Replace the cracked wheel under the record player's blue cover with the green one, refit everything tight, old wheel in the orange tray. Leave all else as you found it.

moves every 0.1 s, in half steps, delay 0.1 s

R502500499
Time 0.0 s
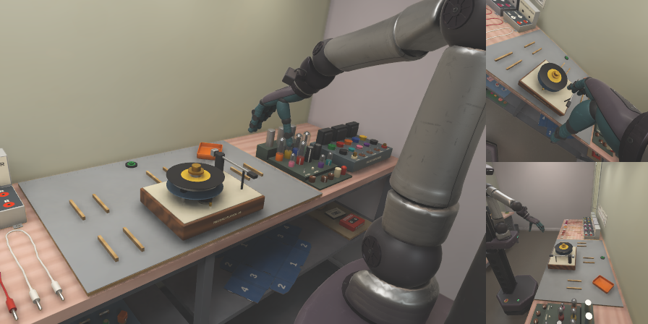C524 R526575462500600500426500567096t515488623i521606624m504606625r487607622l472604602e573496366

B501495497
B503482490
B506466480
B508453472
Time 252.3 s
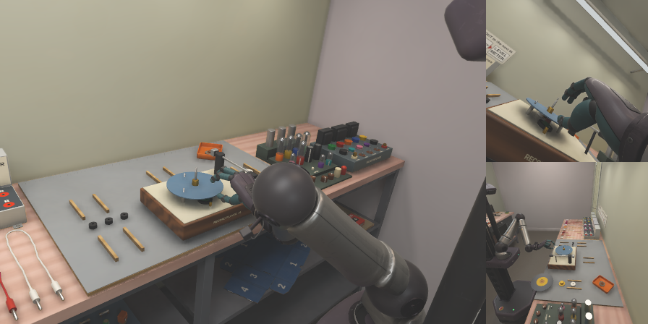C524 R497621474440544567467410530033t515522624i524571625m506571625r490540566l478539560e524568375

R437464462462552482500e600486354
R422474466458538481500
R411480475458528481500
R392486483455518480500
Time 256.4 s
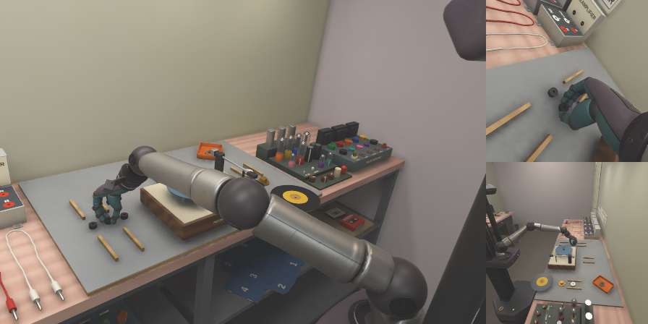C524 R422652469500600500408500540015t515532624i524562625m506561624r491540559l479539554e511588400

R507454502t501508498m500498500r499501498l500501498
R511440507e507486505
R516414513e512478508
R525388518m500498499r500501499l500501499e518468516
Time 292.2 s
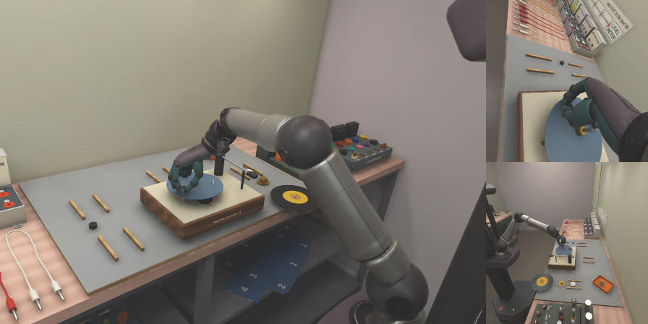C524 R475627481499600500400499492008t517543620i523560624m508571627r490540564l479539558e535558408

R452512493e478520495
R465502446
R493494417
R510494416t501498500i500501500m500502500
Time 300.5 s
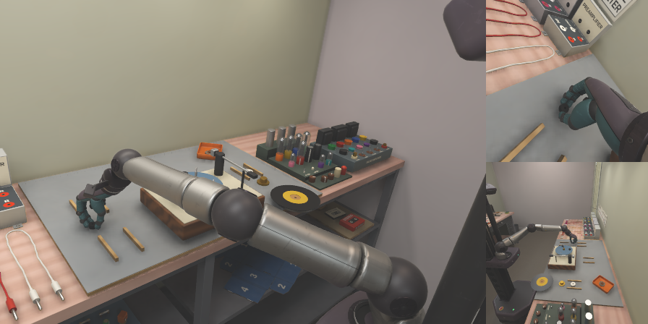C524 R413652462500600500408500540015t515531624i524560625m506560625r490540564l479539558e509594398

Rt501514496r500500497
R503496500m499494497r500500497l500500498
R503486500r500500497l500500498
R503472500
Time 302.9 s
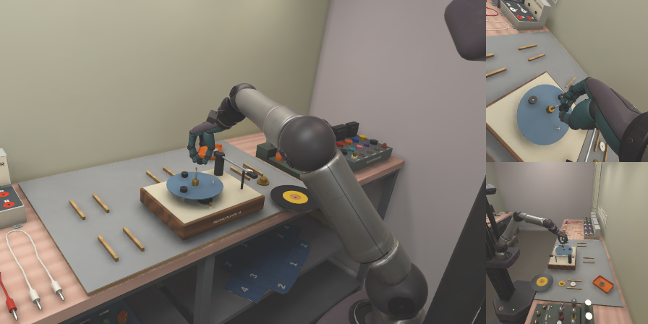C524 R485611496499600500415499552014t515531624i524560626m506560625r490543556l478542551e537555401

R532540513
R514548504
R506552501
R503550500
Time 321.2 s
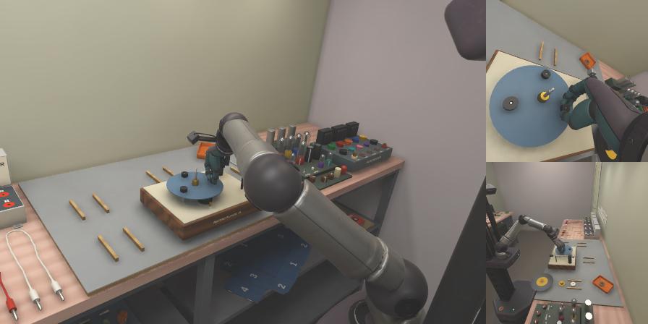C524 R492628499501600500470500595012t513533623i524557624m506563624r490543556l478542551e521570388

hold
Rt495519492i498492497m501486495
hold
hold
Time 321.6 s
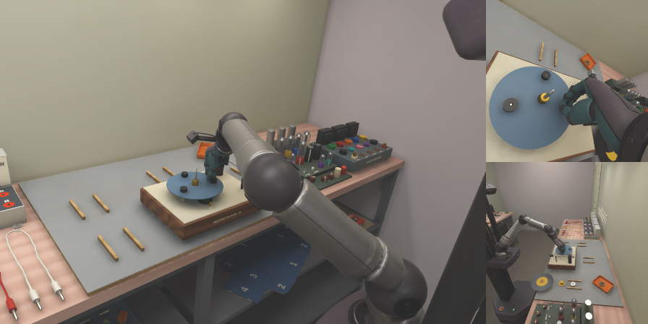C524 R491628500500600500470500595000t526548619i523557623m506561624r490543556l478542551e521569388

Rt493510495i499491497m499486494
hold
Rt495509495i499491497
R510500499500506500500t493501499i500497499m500491496r500499502l500499501
R511500501500510500500t491485503i500508501m501502499r500499504l501499503
R513500500500510500500t490474505i501515502m501509500r500498508l501498507
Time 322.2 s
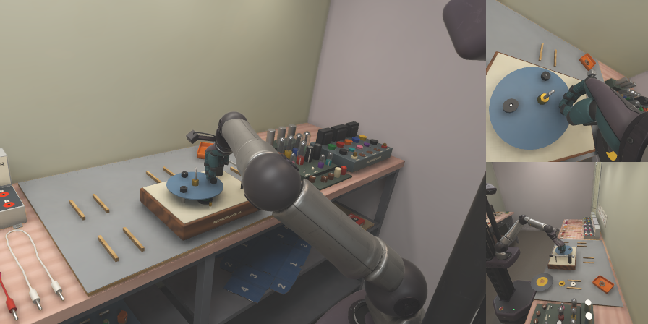C524 R491628500500600500471500596000t525548618i523558624m505561625r490542557l478541551e521570388

Rt489471506i501514502m501510501r500499505l500499504
Rt488471505i501508501
Rt494488501i500502500r500500502l500500502
Rt499500500
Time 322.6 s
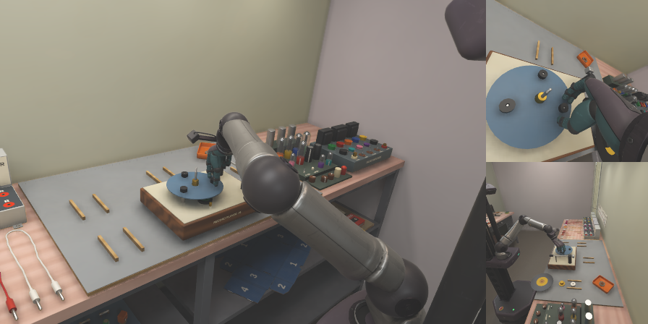C524 R493628500500600500474500597039t514518624i524572626m506571626r490541563l478540556e521571387

R500494500t502505500i500499500m500500499r500500502
R503474500r500500502l500500501
R506450498
R516428492t500502500i500499499
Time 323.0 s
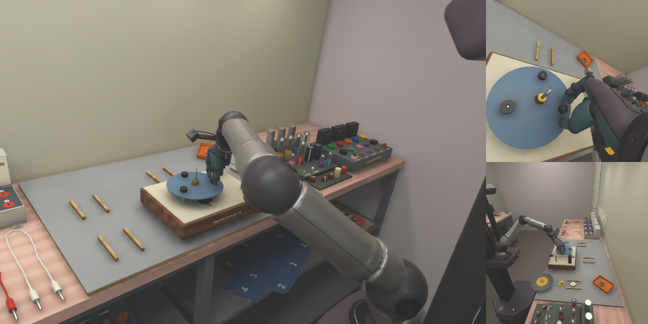C524 R493626500500600500474500597035t515521624i524572626m506571625r490540565l478540559e521570387

R528418484l501499501e524472485
R539422478e526470481
R542434478e525474479
R528458484
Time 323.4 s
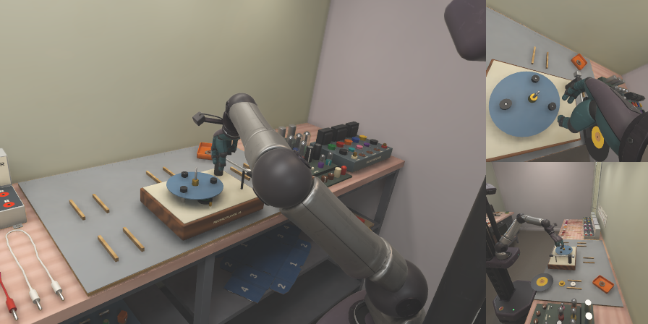C524 R497613497500600501474500597033t515523624i524571625m506571625r490540566l479539560e524566385

R518480493
hold
hold
hold
hold
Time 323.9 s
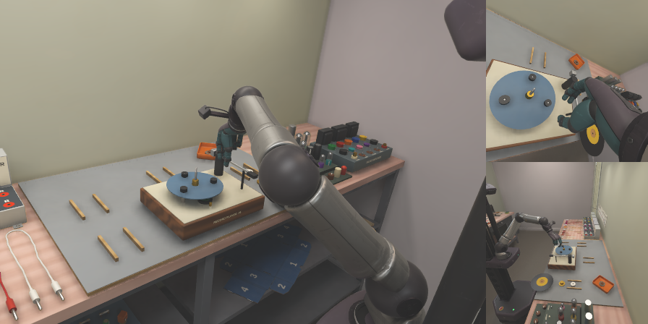C524 R500609496500600500474500597033t515523624i524571625m506571625r490540566l479539560e527563383

Rt500496501i499506502m500496498
Rt500486502i497517502m499484488
Rt500474501i495527500m499473468
Rt500471498i494527497m500478459
Rt500479497i494517497m501490469
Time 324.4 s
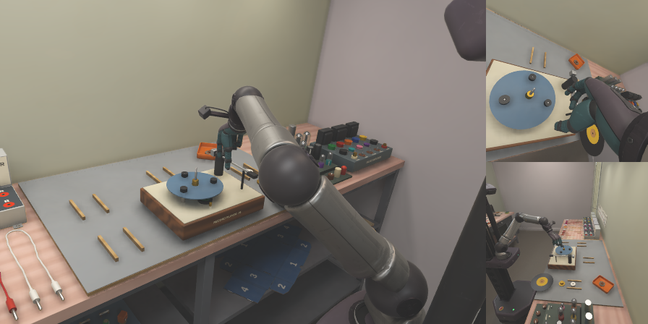C524 R500609496500600500474500597053t515503626i520594627m505547601r490540566l479539560e527563383

Rm501499483
Rm500500493
Rm500500496
Rm500500498
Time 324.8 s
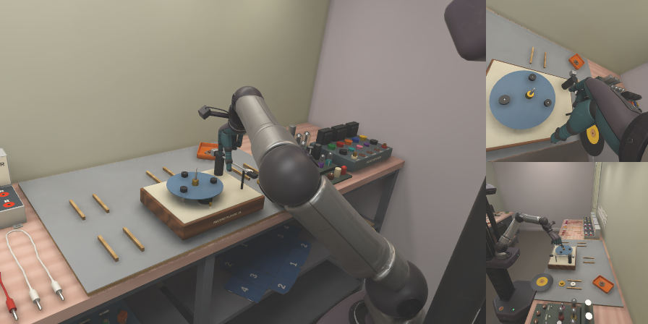C524 R499609496500600500474500597070t515488623i515603624m506543575r490540566l479539560e527563383

Ri500502499
hold
Re506494501
Re525472505
Re545452510
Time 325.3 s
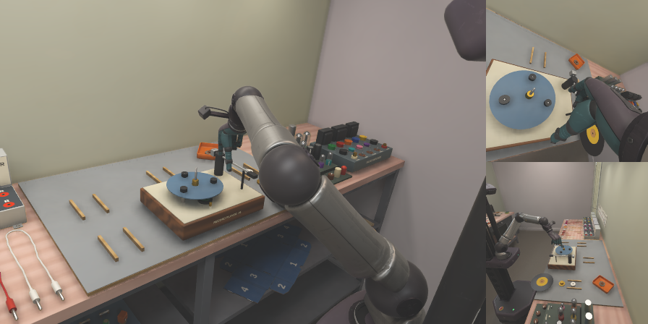C524 R499609496500600500474500597070t515488623i515601625m506543574r490540566l479539560e527563383

Re560442515
Re562444518
Re563450523
Re562454524
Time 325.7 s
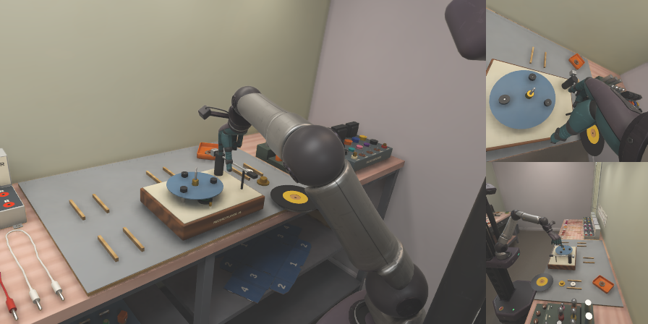C524 R500609496500600500474500597070t515488623i515601625m506543574r490540566l479539560e536555385

Re561458527
Re558464529
Re556468529
Re553472532
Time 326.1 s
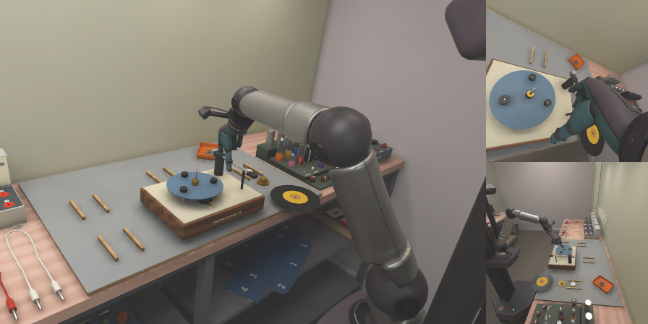C524 R500609496500600500474500597070t515488623i515601625m506543574r490540566l479539560e546547390

R513498500504500502500t500514501i500491500e553474523
R538500502511500504500t500517501i500489500
R573500504522500508500t500514501i500489500
R612502506533500509500t500513500i500490500
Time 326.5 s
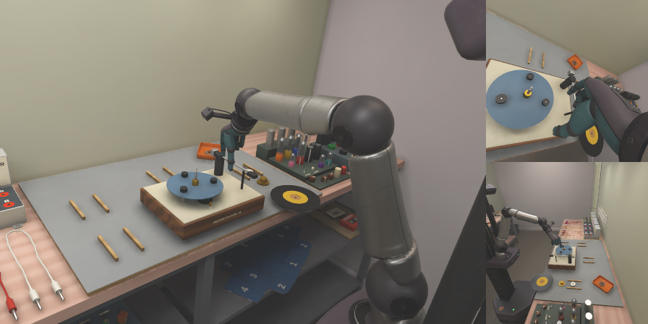C524 R503609496499600504474496597050t515502624i515591625m506543574r490540566l479539560e556542393

R630506506540498511500t500514500i500488500
R629508507540498511500t500512500i500489500
R614510506535498510500t500502500i500499500e579482470
R604510507533498509500t501510499i501490499m500500498r500500498l500501498e551492470
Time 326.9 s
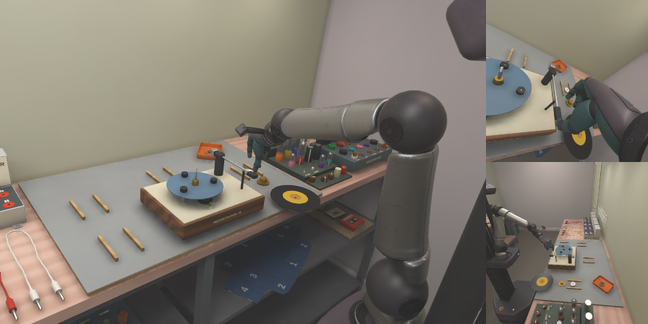C524 R523610499493596526475473593030t515516624i515578626m506543574r490540566l479539560e572537387

R604514507533496509500t500502500i500496500m500501500r499500500l500501500
R608516504533496509500t500501500m500500501r500500501
R606516502533496509500r500500501l500500501e446514467
R597520500533496509500t500499500e443514491
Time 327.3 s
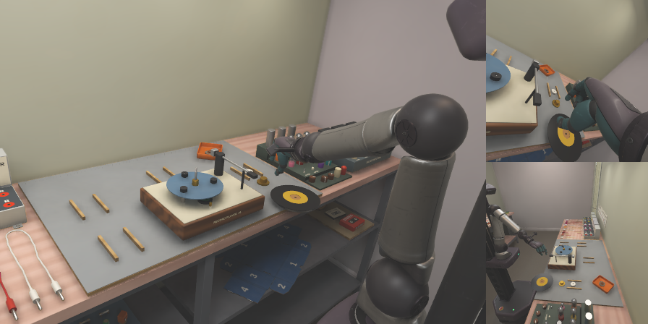C524 R540612500487589544475454585025t515519624i515575626m506543574r490540566l479540560e576536381

R584528500531494506500e450510518
R575534500528492505500e466506544
R567536499528492505500e476502565
R560536497525490505500e462510579
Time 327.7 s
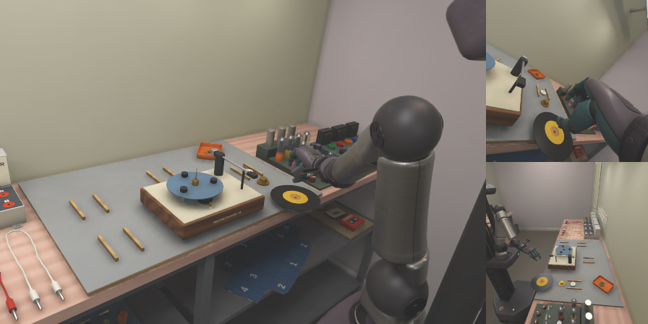C524 R554617501482579558474439575025t515519624i515575626m506543574r490540566l479539560e568538382

R553538495525490505500e432524593
R549544493522490505500e408544611
R547548494521490503500e413556630
R549550496521488503500e430566647
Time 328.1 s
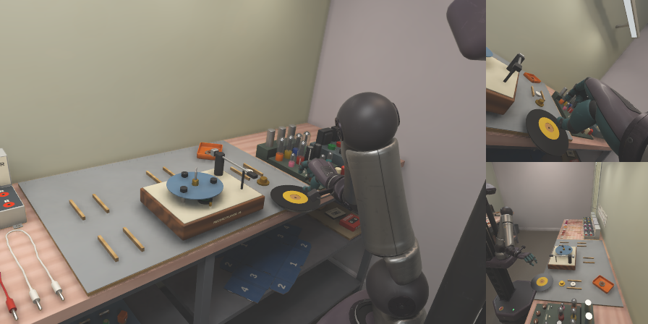C524 R563623500476569568472428564025t515519624i515575626m506543574r490540566l479539560e558542396

R555556494524486504500e453586678
R563564491528484505500
R568570490531484506500
R559564493529486507500e543616686
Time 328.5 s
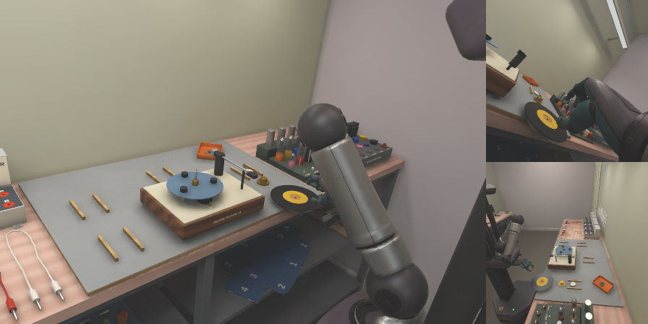C524 R571633500469559575468420550025t515519624i515575626m506543574r490540566l479539560e547555424

R543556495522490508500e576576635
R529546497516492507500e631514588
R519536497515494506500e675478557
R516530500517494504500e698474541
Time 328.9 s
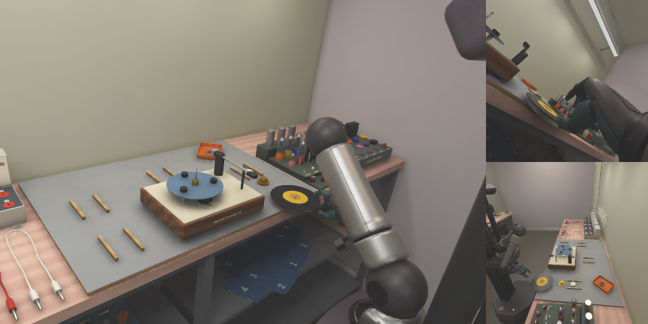C524 R578643499463548580469413538025t515519624i515575626m506543574r490540566l479539560e559569451

R508534504519494507500e707500536
R501546507522494510500e710538536
R498544507523494512500e686556530
R498526504e622546515
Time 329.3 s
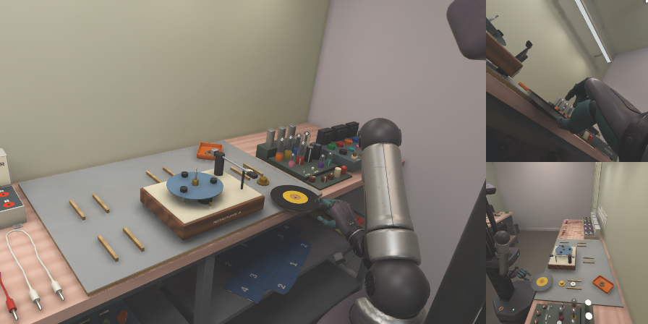C524 R579649500459536584473407527025t515519624i515575626m506543574r490540566l479539560e593569459

hold
hold
hold
R500500500500500500500
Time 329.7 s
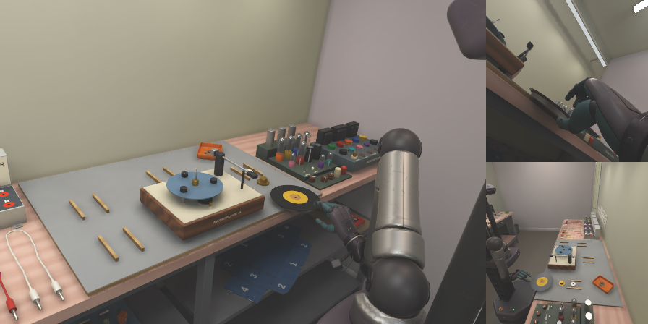C524 R579651501457531585475406521025t515519624i515575626m506543574r490540566l479539560e608574461

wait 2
R490500513t500501500i500499500e510500497
R482500531e520500493
R475498545503500500500e529500491
R474498547e530504493
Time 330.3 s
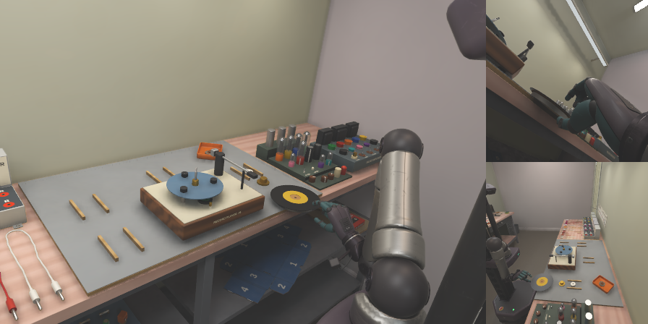C524 R578651503457530585475405521025t515519624i515574626m506543574r490540566l479539560e610575460

R473498546e532508494
R475498545501500502500i500499500e530510496
R478498539t501507499i501492499m500500499r500500499l500500499e520508499
R483498530t500501500i500499500m500501500r500500499l500499500
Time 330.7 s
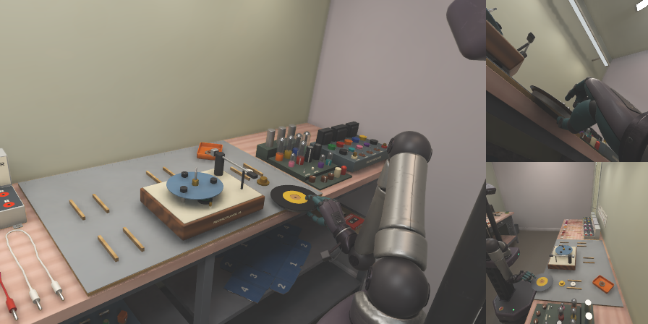C524 R573651512457529585475405520024t515519624i515574626m506543574r490540566l479539560e615576459

R487498522498500501500t501510498i501491498m500500499r500500499l500500499
R488498517500500503500t500499500i499496500m500500501r500500501l501500500
Ri499497500r500500501
R495498507502500499500i499499501
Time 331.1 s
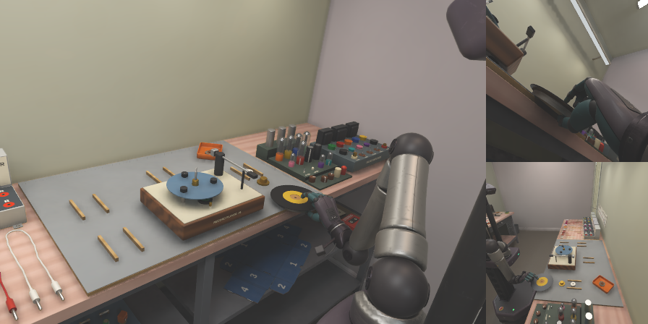C524 R570651517456529585476405520017t515522624i516566624m506543574r490540565l479539559e616576460

Ri500497500
Ri500496500
Ri500495500
Ri500496500
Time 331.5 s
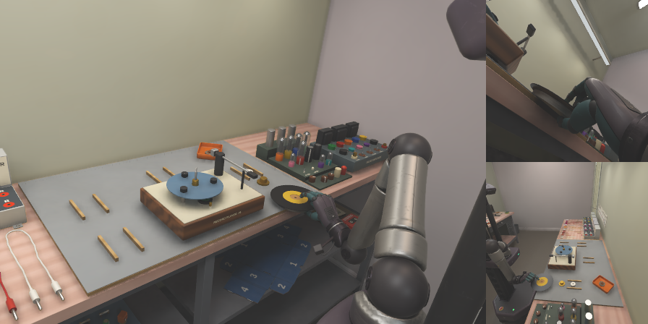C524 R570651518456529585476405520018t515520624i515564625m506543575r490540566l479539559e615577460

Ri501495500
Ri501495500
Ri501495500
Ri500495500
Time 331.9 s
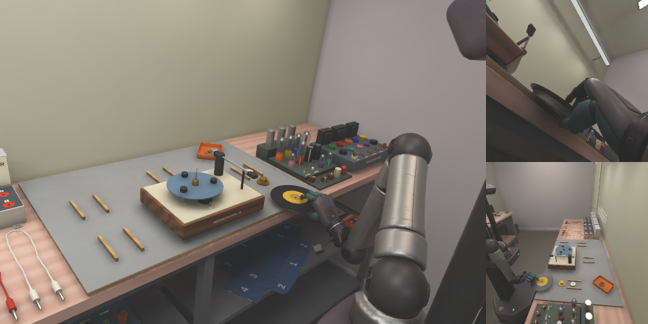C524 R570651518456529585476405520015t515520624i516558626m506543575r490540566l479539559e615577460

Ri500495500
Ri501495500
Rt500509499i501494497m500500499r500500499
Rt501520496i503484492m500500497r500500497l500500498
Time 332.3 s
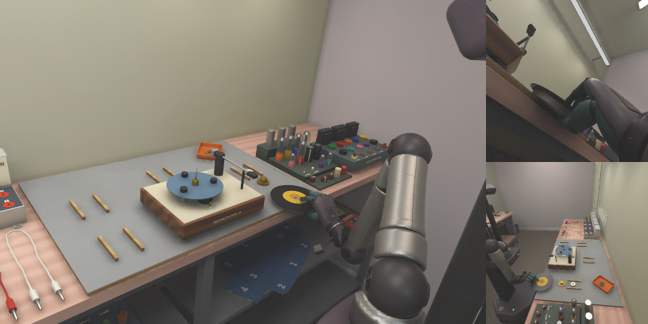C524 R570651518456529585476405520013t515520624i516553626m506543575r490540566l479539559e615577460

Rt502529492i505475486l500500497
R500498497t503530490i506474485m500500497r500500497
R500498497504498502500t503530490i506472485m500500497r500500497l501500498
R502498496508498504500t502530490m500500497r500500497l501501498
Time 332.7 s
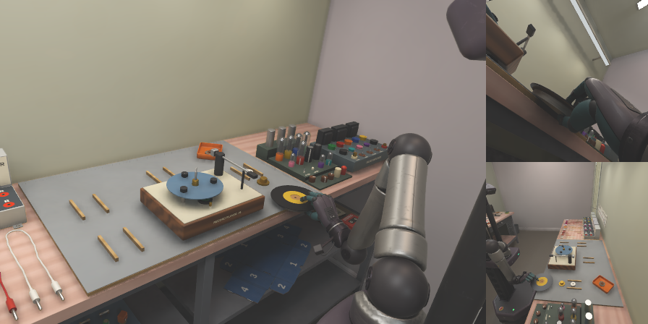C524 R570651518456528585476405519008t516524624i517552624m506543572r490540563l479539557e615577460

R502498496512498505500m500500497r500500497l501501498e516526510
R502496496514498507500m500500497r500500497l500500498
R502494496514498507500i506474485m500500497l500500498e528528505
R502492496512498505500t501531489m500500497r500501497l500500498e528524503
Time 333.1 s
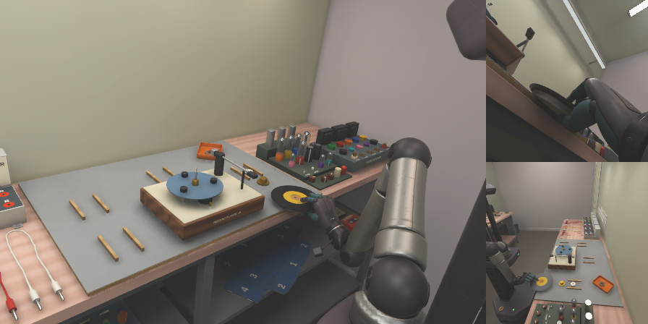C524 R570651517455521587479403513008t516524624i517550624m506544568r490540560l479540554e617581462

R502486496509498505500i505476486m500500497l500501498e530512496
R500478497i505477488m500501498e527498488
R500472497i504479489m500501498r499501498l500501499e523488484
R500470497i504481489l500501499e520484481
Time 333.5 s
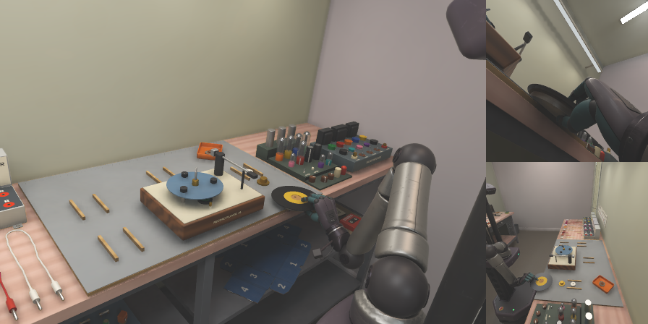C524 R570649517453515587482402508009t517521625i518547623m506544564r490542557l479541552e622584462

R500478497m500501499r500501498e514488486
hold
Rr500500499
hold
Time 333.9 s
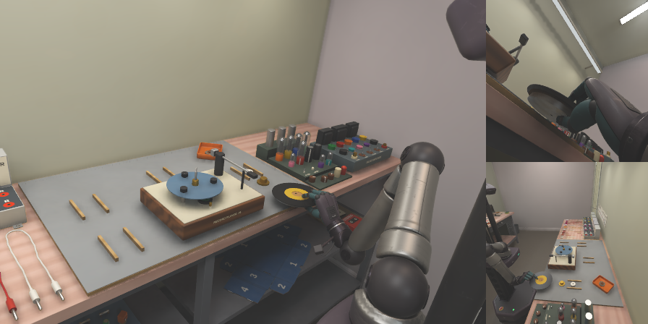C524 R570646517453515587482402508010t517521625i518546623m506545563r490543556l478542551e625581459

Rt501535488i504482490
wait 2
R499466496
R498436494
R494402492
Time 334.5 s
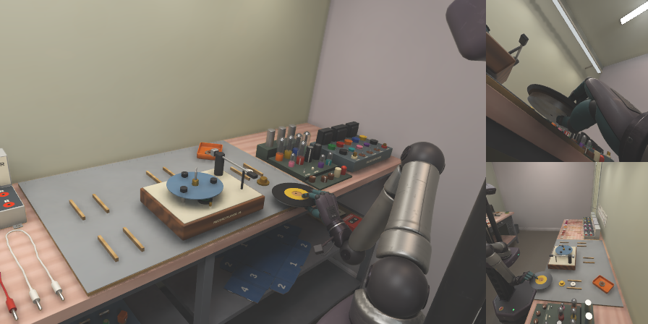C524 R570645517453516587482402508010t517521625i518546623m506545563r490543556l478542551e624581459

R494386490
R492378491
R490376488
R478382480501498502500
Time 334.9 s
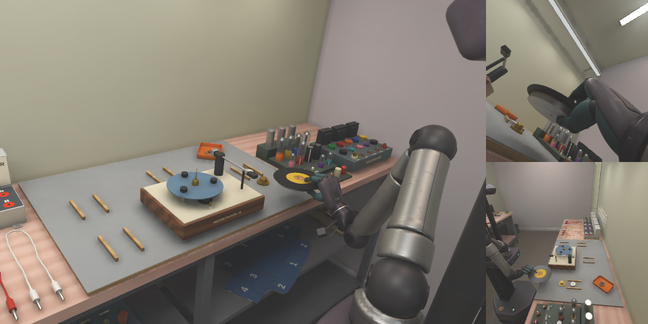C524 R569628516453516587482402508010t517521625i518547623m506545563r490543556l478542551e621565448

R461390465501496502500i503483491e464420413
R437414446503492500500e463438427
R417440431503488500500
R401468421501486502500i503482490
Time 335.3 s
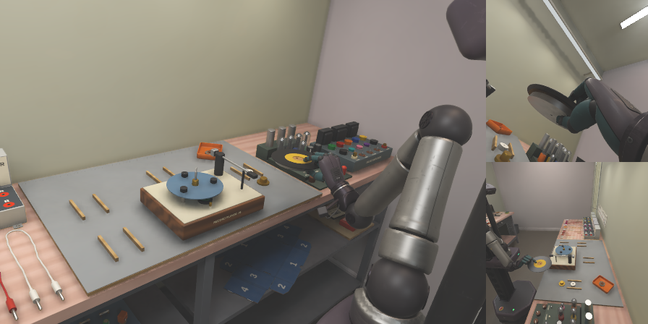C524 R563609511451516586482402507010t517521625i518547623m506545563r490543556l478542551e615550433

R395482418501484502500
R391490416501484502500
R391494419501484502500i503483491
R386494426501486502500
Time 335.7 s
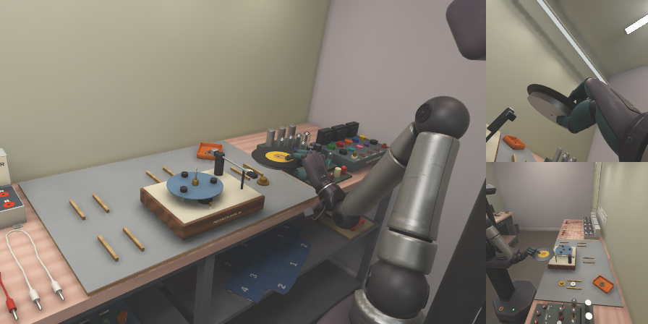C524 R545605498444516581481402506010t517521625i518547623m506545563r490543556l478542551e608546428

R384494436501488502500e465508527
R385494450503490500500
R390496465501492502500
R392496480501494502500
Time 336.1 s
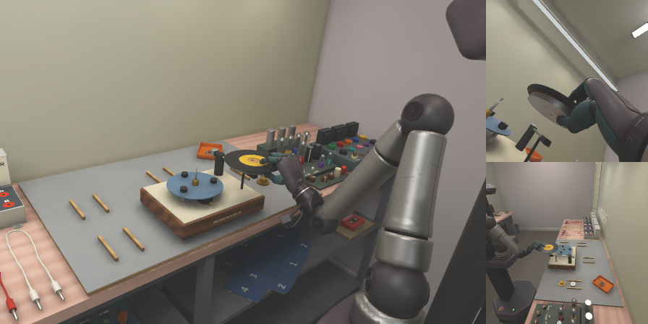C524 R525605486438516577481402504010t517521625i518547623m506545563r490543556l478542551e602546431

R391496492
R392496502
R393496506i503484491
R398498509
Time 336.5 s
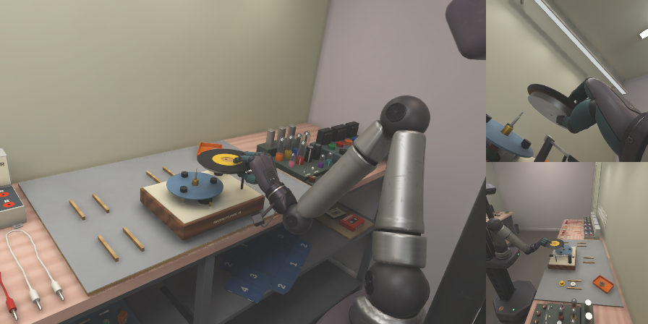C524 R506605484436515576481402504010t517521625i518547623m506545563r490543556l478542551e594550439

R410504510t501535487
R432516512i503484492
R458526515
R479522512
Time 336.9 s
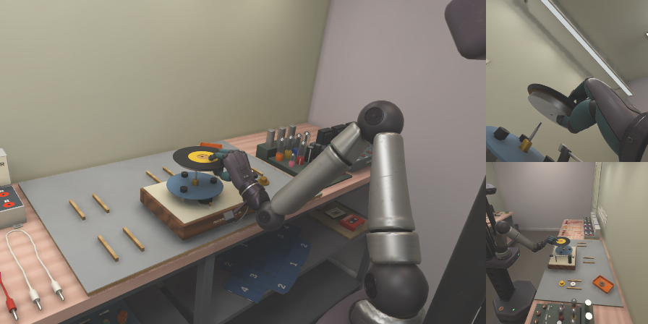C524 R490606486436515575481402504010t517522624i518547623m506545563r490543556l478542551e584556446

hold
hold
R503496497
hold
